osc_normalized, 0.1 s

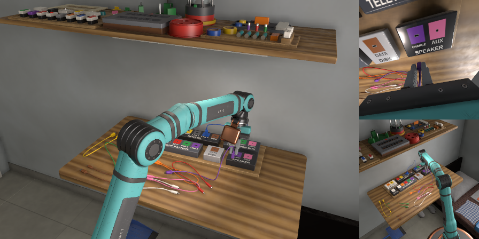R 794 -130 97, -30 -8 -95, 27 -96 0, 13. Base. Camera -248 -594 864, 71 52 -48, 59 -81 1

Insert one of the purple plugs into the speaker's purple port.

[0.049, 0.004, 0.027, 0.024, -0.084, 0.000, 0.95, 0.000, 0.000, 0.000]
